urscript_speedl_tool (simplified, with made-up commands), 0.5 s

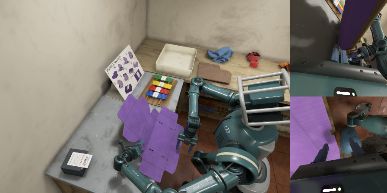R 266 1018 606, -14 96 -24, 95 6 -30, 67. L 6 944 604, 53 31 79, 74 -63 -25, 3. Base. Camera 1803, 2 69 73, 100 -3 0

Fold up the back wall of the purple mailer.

right: speedl(in_tool([-0.007, -0.020, -0.027, 0.34, 0.01, -0.08]), a=5)
right: rq_move(100)
left: speedl(in_tool([-0.057, -0.007, 0.028, 0.37, 0.00, 0.87]), a=5)
left: rq_move(255)
set_base([0.000, 0.000, 0.000])
